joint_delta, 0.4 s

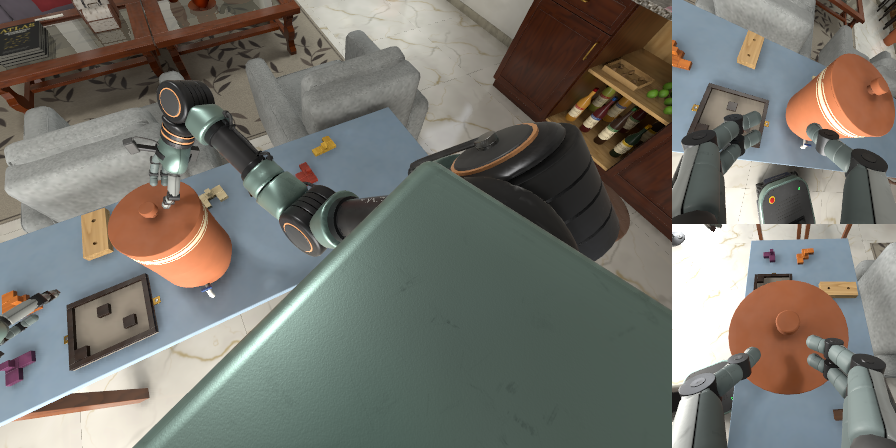R joints 36 -8 75 28 -95 28, 636 -47 380, 20 57 -80, 95 -31 1, 51, tips 0 -35 145, 12 32 147, -12 34 147. L joints 14 23 98 47 -76 87, 599 264 355, 52 -41 -75, -23 -91 34, 49, tips 0 34 145, 12 -33 146, -12 -33 146. Torso joints 913. Base. Camera 99 -45 915, 32 -34 -88, -73 -68 0

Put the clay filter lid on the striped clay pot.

R432604648608422530518t500491500i500511500m500509500 L500500500500500500501t500500500i500500500m500500500 B500500500
